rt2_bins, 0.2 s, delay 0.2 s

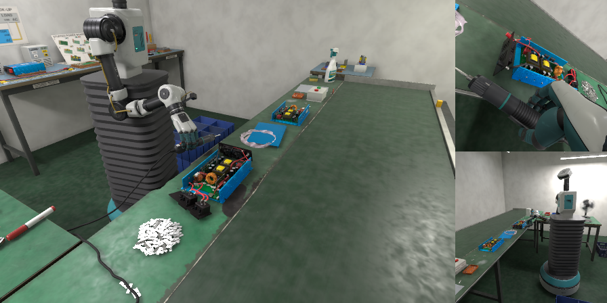R 439 -287 51, 0 3 -100, 83 -56 -2, 33, tips 15 18 124, 22 66 126, 5 67 126, -13 67 122, -27 64 109. Base. Camera 864 -1184 556, -25 84 -48, 96 28 0

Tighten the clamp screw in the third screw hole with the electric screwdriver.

0 120 122 127 130 129 105 208 128 128 128 128 128 128 128 129 128 128 128 128 128 128 127 128 128 128
